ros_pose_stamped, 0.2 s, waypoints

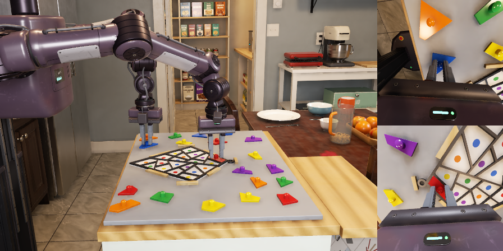R 589 14 37, 0 0 -100, -100 -4 0, 21. L 353 171 33, 0 0 -100, 98 -18 0, 13. Base. Camera 497 -1047 443, 1 96 -28, 100 -1 -2
right_pose: {position: {x: 0.5892, y: 0.0138, z: 0.0372}, orientation: {x: -0.721, y: 0.693, z: 0.002, w: 0.001}}
right_gripper: {position: 0.0207}
left_pose: {position: {x: 0.3535, y: 0.1712, z: 0.0326}, orientation: {x: -0.769, y: -0.639, z: 0.001, w: 0.002}}
left_gripper: {position: 0.0131}
base: {forward: 0.0000, left: 0.0000, turn_left: 0.000}

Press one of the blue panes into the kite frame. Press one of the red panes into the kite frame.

right_pose: {position: {x: 0.5824, y: 0.0063, z: 0.0633}, orientation: {x: -0.720, y: 0.694, z: 0.001, w: 0.001}}
left_pose: {position: {x: 0.3582, y: 0.1637, z: 0.0575}, orientation: {x: -0.758, y: -0.652, z: 0.001, w: 0.001}}
left_gripper: {position: 0.0000}
base: {forward: -0.0002, left: -0.0001, turn_left: 0.000}
